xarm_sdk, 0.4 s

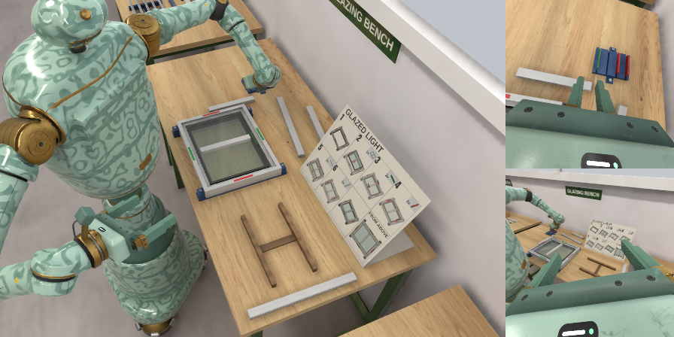R 407 -284 1311, 30 94 -18, 93 -24 29, 110. L 252 571 970, -51 49 -71, 70 72 0, 22. Base. Camera 795 -643 2017, -26 59 -76, 91 41 0
right.set_servo_cartesian([407.3, -284.0, 1310.7, 122.2, -70.2, 131.6])
right.set_gripper_position(850)
left.set_servo_cartesian([252.4, 571.3, 969.7, -179.9, -44.7, 135.7])
left.set_gripper_position(172)
base.move(0.0, 0.0, 0.0)

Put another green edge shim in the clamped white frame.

right.set_servo_cartesian([407.6, -284.1, 1310.6, 122.3, -70.2, 131.5])
left.set_servo_cartesian([213.3, 646.5, 955.4, -179.5, -45.0, 135.3])
base.move(0.0, 0.2, 0.0)
